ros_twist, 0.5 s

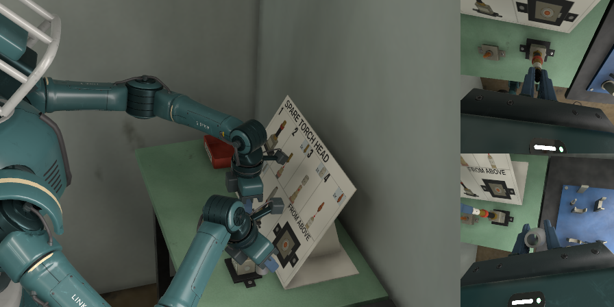R 524 -206 215, 49 20 -85, 38 -92 0, 26. L 539 -3 173, 0 0 -100, -4 -100 0, 11. Base. Camera 148 -1245 1239, 22 79 -57, 97 -26 2

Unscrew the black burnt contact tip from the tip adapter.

right_twist: {linear: {x: 0.000, y: 0.000, z: 0.000}, angular: {x: 0.00, y: 0.00, z: 0.00}}
right_gripper: {position: 0.000}
left_twist: {linear: {x: 0.000, y: 0.000, z: 0.001}, angular: {x: 0.00, y: -0.01, z: 1.93}}
left_gripper: {position: 0.000}
cmd_vel: {linear: {x: 0.000, y: 0.000}, angular: {z: 0.000}}
